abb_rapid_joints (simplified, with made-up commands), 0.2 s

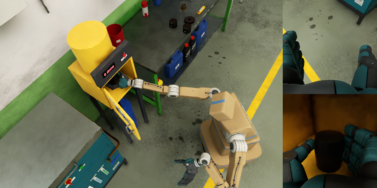R joints 116 42 32 -12 -41 114, 1028 -491 986, 90 -44 -3, -44 -90 0, 72, tips 0 -51 180, 43 46 183, 14 46 183, -14 47 183, -43 47 183. L joints 41 54 144 31 -101 134, 624 292 566, 75 7 -66, 3 -100 -7, 156, tips 0 97 180, 43 -93 183, 14 -93 183, -14 -93 183, -43 -93 183. Torso joints 23. Camera 755 639 2388, 2 -55 -84, -97 18 -14
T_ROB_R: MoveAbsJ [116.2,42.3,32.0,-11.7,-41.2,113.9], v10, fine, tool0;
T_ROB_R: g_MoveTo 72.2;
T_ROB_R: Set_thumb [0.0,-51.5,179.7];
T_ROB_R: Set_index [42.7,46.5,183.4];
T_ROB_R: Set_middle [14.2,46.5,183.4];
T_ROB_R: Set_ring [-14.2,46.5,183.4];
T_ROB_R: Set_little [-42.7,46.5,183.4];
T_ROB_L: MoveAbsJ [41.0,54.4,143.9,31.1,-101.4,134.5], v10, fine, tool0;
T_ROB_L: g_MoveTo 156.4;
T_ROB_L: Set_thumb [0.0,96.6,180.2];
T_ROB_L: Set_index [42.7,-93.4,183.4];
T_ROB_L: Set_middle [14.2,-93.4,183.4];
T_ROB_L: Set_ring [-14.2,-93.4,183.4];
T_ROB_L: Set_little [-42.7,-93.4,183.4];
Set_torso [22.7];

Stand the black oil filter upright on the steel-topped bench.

T_ROB_R: MoveAbsJ [113.7,38.6,43.7,-21.9,-53.8,120.8], v300, fine, tool0;
T_ROB_R: g_MoveTo 57.6;
T_ROB_R: Set_thumb [0.0,-28.6,176.3];
T_ROB_R: Set_index [42.7,35.7,182.5];
T_ROB_R: Set_middle [14.2,35.7,181.5];
T_ROB_R: Set_ring [-14.2,35.8,181.5];
T_ROB_R: Set_little [-42.7,35.8,181.5];
T_ROB_L: MoveAbsJ [40.9,54.4,144.0,31.1,-101.4,134.5], v10, fine, tool0;
